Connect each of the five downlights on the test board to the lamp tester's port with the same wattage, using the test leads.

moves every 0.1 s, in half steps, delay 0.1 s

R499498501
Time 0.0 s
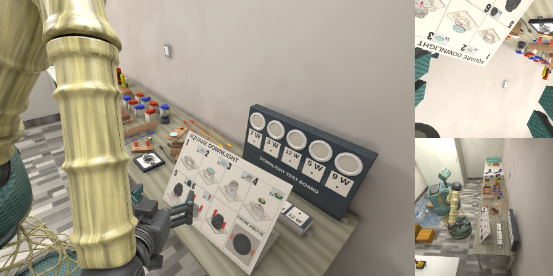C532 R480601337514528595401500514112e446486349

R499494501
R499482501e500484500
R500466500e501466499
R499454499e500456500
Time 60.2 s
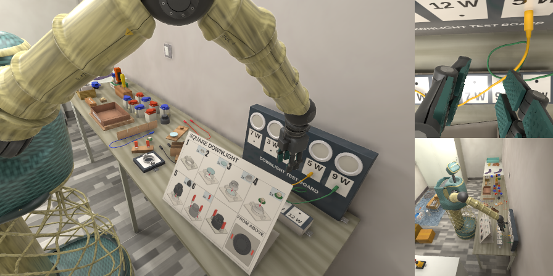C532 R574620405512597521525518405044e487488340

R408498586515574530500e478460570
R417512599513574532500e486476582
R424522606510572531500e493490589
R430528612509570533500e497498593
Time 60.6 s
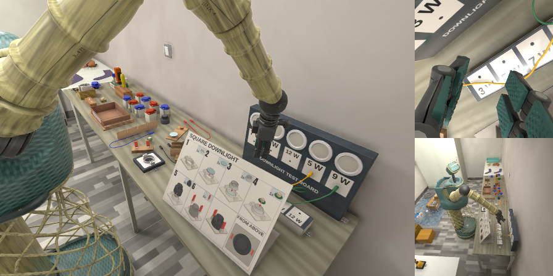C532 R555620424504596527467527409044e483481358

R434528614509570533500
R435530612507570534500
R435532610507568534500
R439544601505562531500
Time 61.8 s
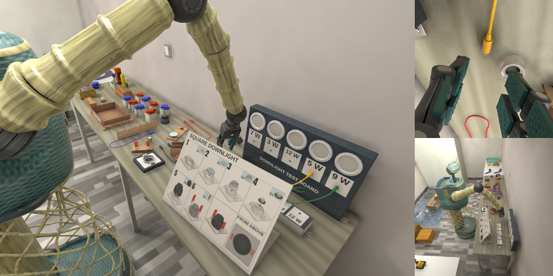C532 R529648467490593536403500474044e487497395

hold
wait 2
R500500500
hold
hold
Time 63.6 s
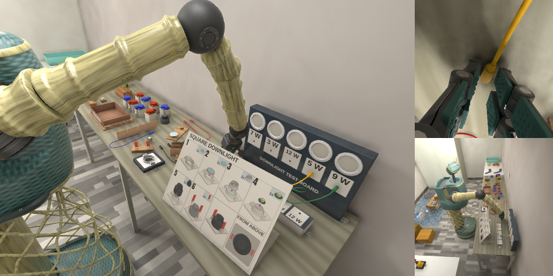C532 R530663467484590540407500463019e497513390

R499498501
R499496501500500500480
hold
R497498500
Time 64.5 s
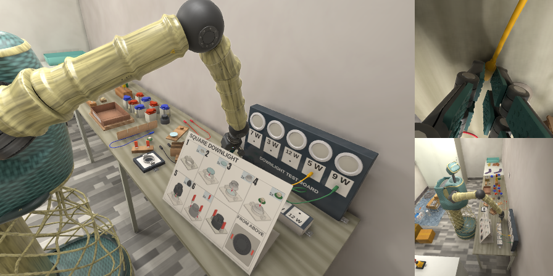C532 R530663467484591539407500462011e496511390

R500464494500476489500
R499466490502460482500
R499472484501442475500
R501476483501430469500
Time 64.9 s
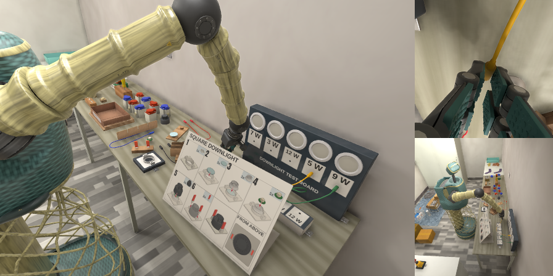C532 R530656466486592537419511442011e494505387

R501476483501422469500e499484476
R501478480501416469500
R501480477500416470500
R501482477500414470500
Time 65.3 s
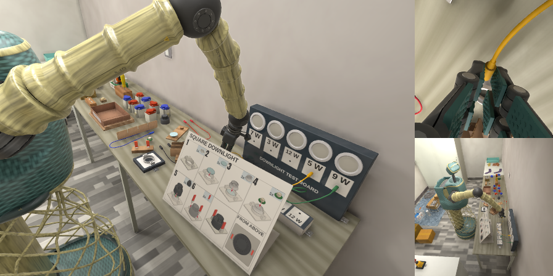C532 R531651461488595530471525408011e494502382

R501482480498414472500
R502484479498414474500
R504488477498414477500e507502469
R502492476496412479500e510508466
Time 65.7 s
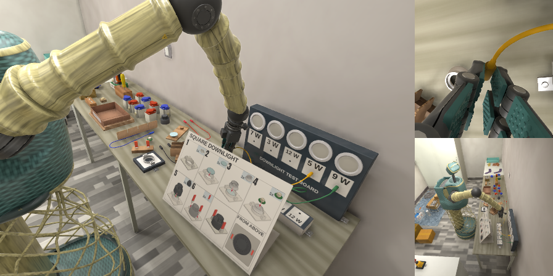C532 R531647456491597522538524411011e495501376

R502496476496412479500e510510469
R502498476496412481500e510510469
R504502475495412483500e512514469
R507504475493412484500e514518471
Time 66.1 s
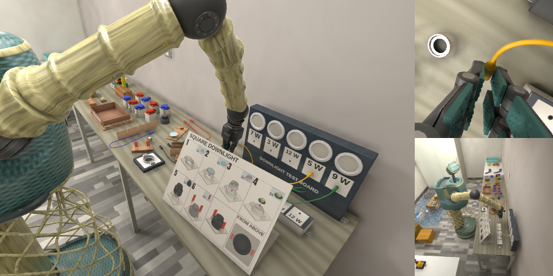C532 R532647451494599514588512454011e497503368

R505506473493410487500
R505508473492410488500
R505510473493414490500
R507510475493420493500
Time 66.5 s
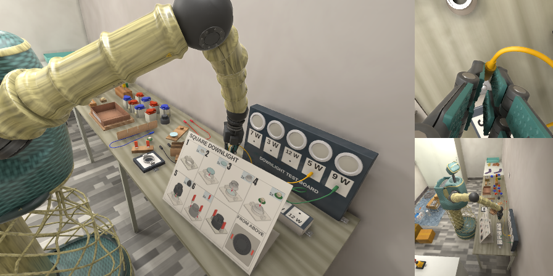C532 R533648445498600506598501519011e500508362

R508512476493432496500
R509514478494446497500e509522480
R509518480497466497500e509520483
R511518482499482499500e507516490
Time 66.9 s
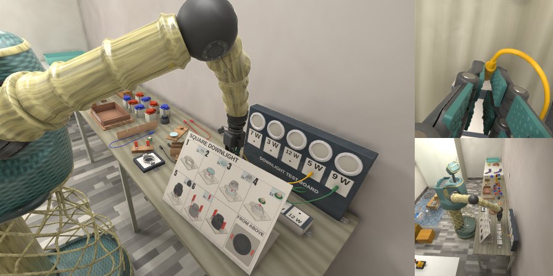C532 R535651440500600501579500562011e502512358

R507510490499492499500e504508496
hold
hold
hold
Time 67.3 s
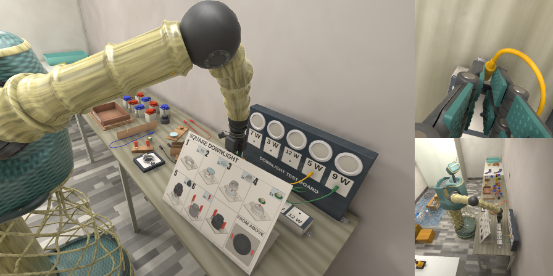C532 R537653438500600500575500566011e503513358

hold
R504506499
R509512497
R510510496
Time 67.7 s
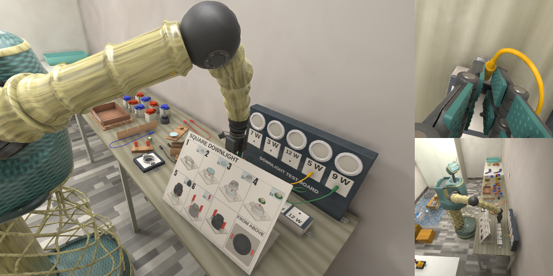C532 R538655438500600500575500566011e503514358

R507502493
R507494490
R510492488
R509492486
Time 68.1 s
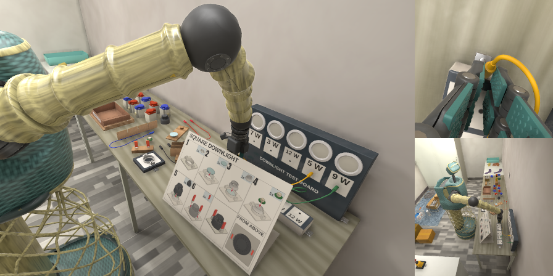C532 R539654437500600501575500566011e503515356

R509492486
R509494486
R509492489
R506480492
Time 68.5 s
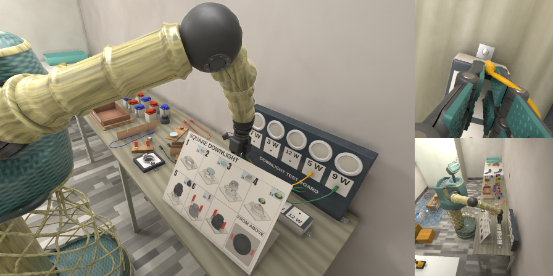C532 R541653434500600501575500566011e503514354

R506460495
R512432486500500500500e487474463
R521412475501500501500e484472441
R545414455503500503500e485482432
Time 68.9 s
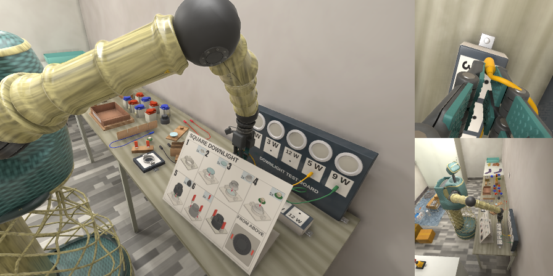C532 R544639431500600501575499566011e500509346

R567436440503500503500e491500432
R577482436e502524446
R571526442501500501500
R547558459
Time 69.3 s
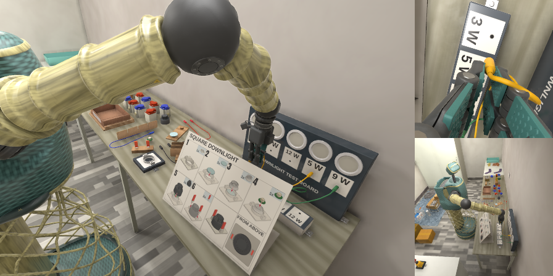C532 R559634417498600503575500566011e500513334

R523570478
R507562490
R503544497
R501522499
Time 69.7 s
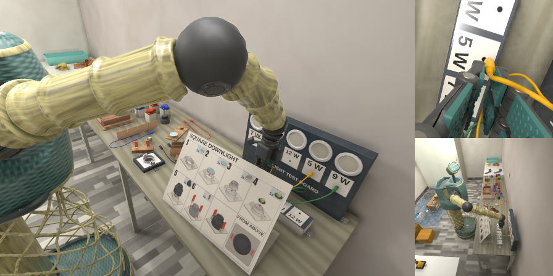C532 R563647414498600503575500566011e503520336

R499506499500500500500
R497498503
hold
hold
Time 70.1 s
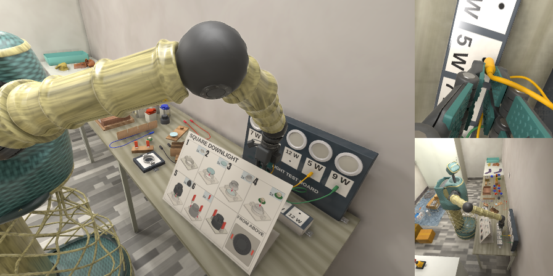C532 R563648414498600503575500566011e504520336

hold
R496504496492500494500
R495508494486500488500e497478532
R493508498489500488500e499486525
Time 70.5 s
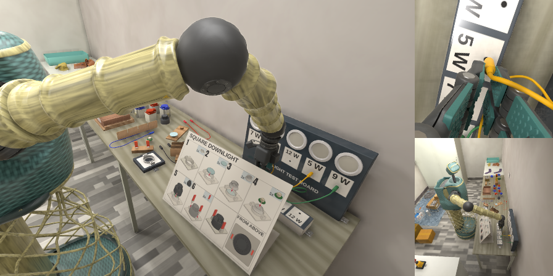C532 R563649413502600498575500566011e503518340

R496510498496500496500e501498513
R499514499e503506509
R500514500e504508504
R499508501e503506503
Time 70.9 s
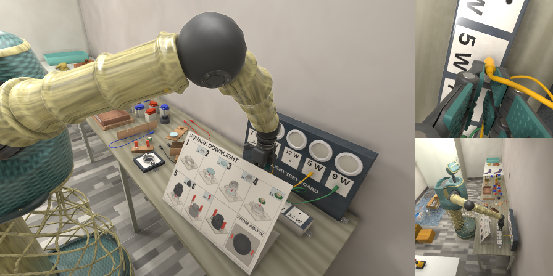C532 R562651413504600496575500566011e503518341

R499504501e501502504
Re501502501
hold
hold
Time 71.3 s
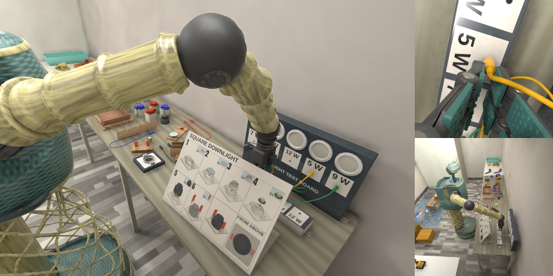C532 R562651413504600496575500566011e504518342

R499508501
R499512501497500500500
R499518501
R497522500
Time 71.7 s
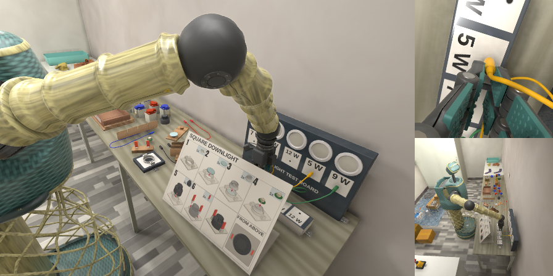C532 R562653413504600495575500566011e504518343

R499522499
R499528499
hold
hold
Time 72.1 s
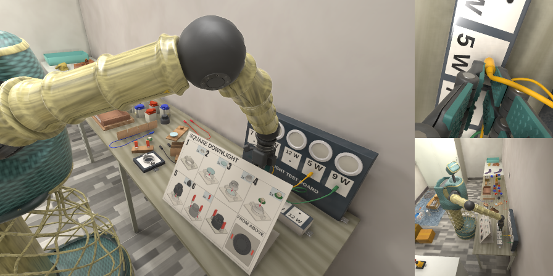C532 R562653413504600496575500566011e504519342

R499512499
R499498499
R499496499
R499494499
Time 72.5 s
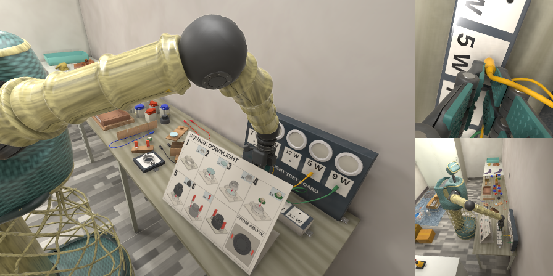C532 R562653413504600495575500566011e504518343

R497494497
hold
R499498501500500500500
hold
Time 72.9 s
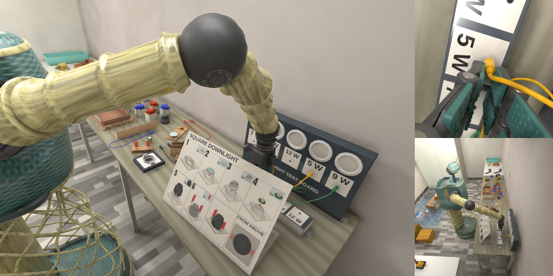C532 R562653413504600495576500565011e504518343

hold
R499498499
R499498499500500500515
hold
hold
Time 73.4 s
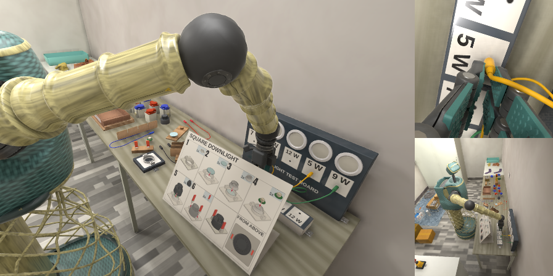C532 R562653413504600496576500565021e504518342

hold
R500500503
hold
hold
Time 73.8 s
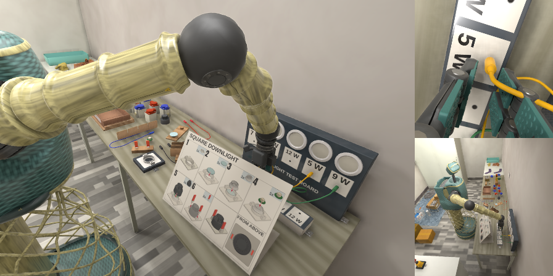C532 R562653413504600496576500565026e504518343

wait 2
R497498500
R497498503
hold
R499500501499500501500
hold
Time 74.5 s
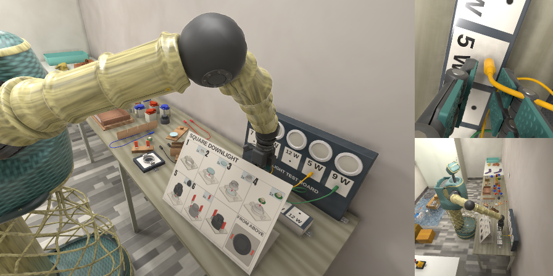C532 R562653413504600495576500565026e504518343

hold
R503480494
R507460488
R507430488
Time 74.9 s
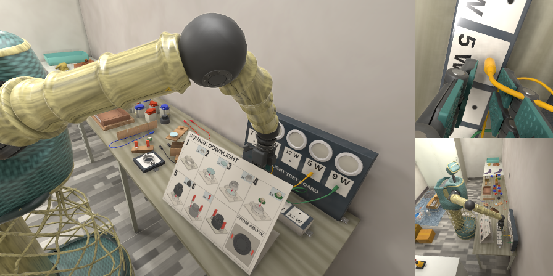C532 R563650412504600495576501565026e503516341

R504404493e477458467
R496382507501500499500e471448466
R484386521503500497506e470446476
R459414552504502496500e472448499
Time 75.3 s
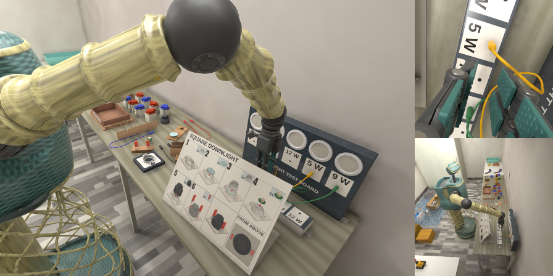C532 R563629412505600496576499565026e497505335

R434450581509502495507e479456522
R423478599510502493500e485462539
R420494602513502493504e488468549
R420502602513502493500e488472558
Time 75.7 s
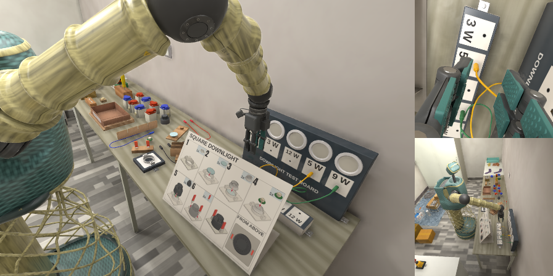C532 R549619430509600503576491564040e493496342

R424504604513504493500e488472566
R426504608514504492500e488474575
R428504611514502492503e485474580
R431504611514502492500e480476590
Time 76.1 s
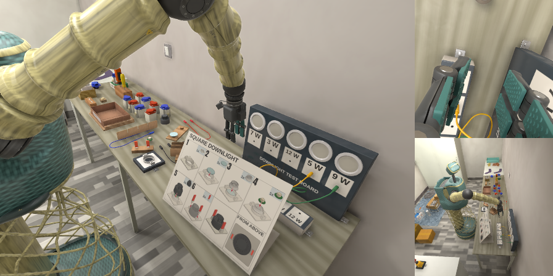C532 R533620453515598512577480561044e490490359

R433504612513502493500
R435504612514502495500
R435506612514502495500e465484604
R435508612511502495500e465492606
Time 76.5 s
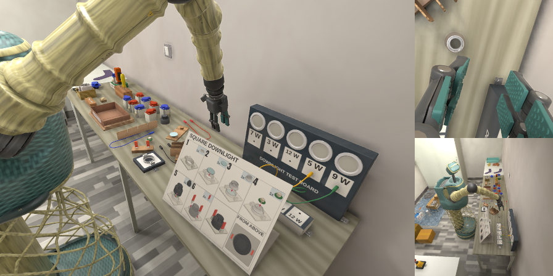C532 R518621477520595522577471557045e483485381

R437510611509502497500
R438512613504502502500
R438514613501502504500
R435514612498502507500e487540586
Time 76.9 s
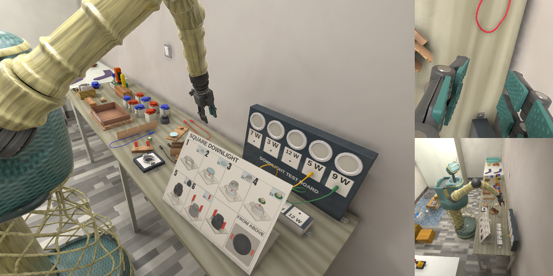C532 R504623502521594525578468554045e476487404

R435516610495502510500e496552581
R437518608490502512500e497564582
R437520611487502515500e496574586
R434524611485502516500e491582587
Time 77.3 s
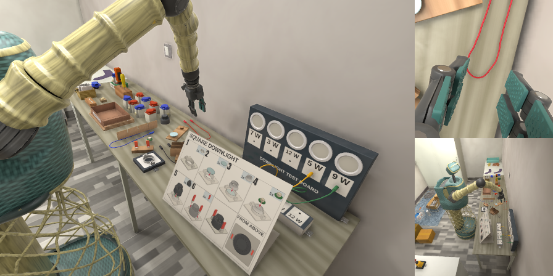C532 R491627526514597519581478555045e475501422

R435526610487502518500
R440538600487502518500
R448550587488502514500
R460568568491500508500
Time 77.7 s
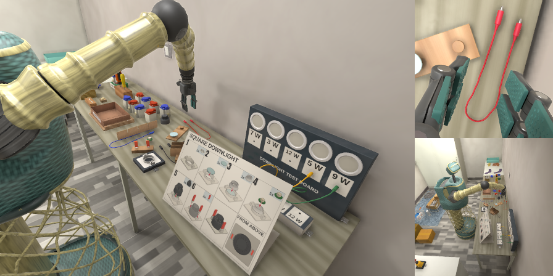C532 R477634548501600507584495555045e469521442

R473576547496500504500
R486566524e493560528
R495546510
R500522503503500500500
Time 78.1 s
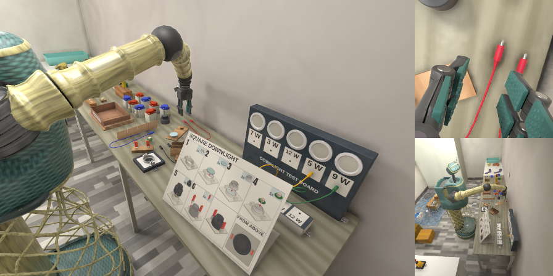C532 R472649557498600503584500554045e466535451

hold
hold
hold
hold
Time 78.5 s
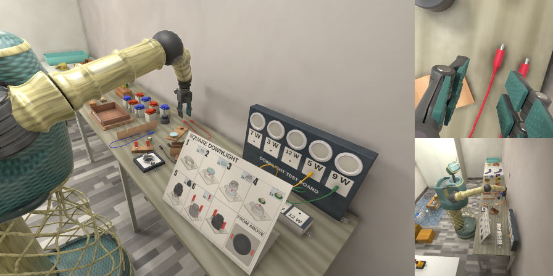C532 R472650558498600504584500555045e467536451

R501500499
R502500496
R502500496
hold
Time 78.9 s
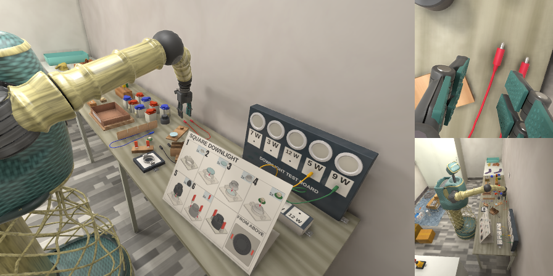C532 R472650557498600504584500555045e467535450

hold
hold
R503510503500500500494
R507524507500498500479
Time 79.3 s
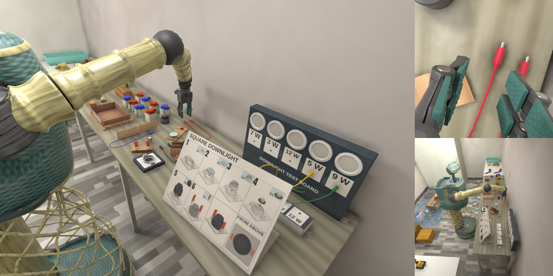C532 R473651557498600504584500555041e467536450

R512540513500496500500
R515550516500496500496
R511552512
R505542506500498500500
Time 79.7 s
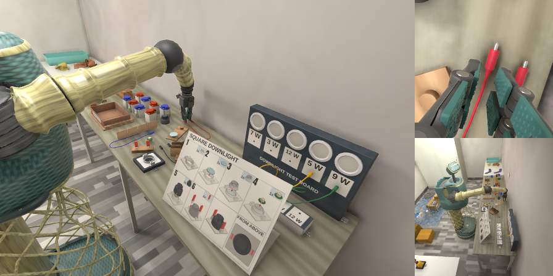C532 R476661560497600503583500556019e466546454

R503528503
R500520500
R500512500
R500508500
